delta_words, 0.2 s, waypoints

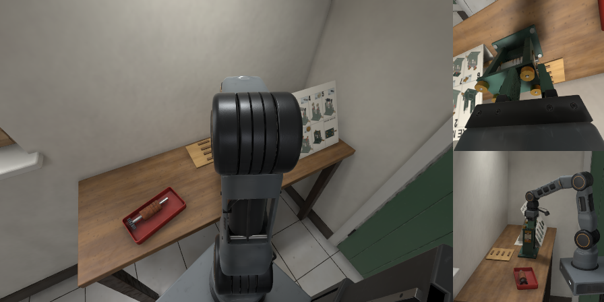R 22 471 492, 1 100 -1, -96 0 -29, 34. Base. Head -45 46. Camera 1443, 0 72 70, 100 0 0

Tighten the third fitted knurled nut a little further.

R right 2 up 32 near 11 ccw 1 open 40 B500500500
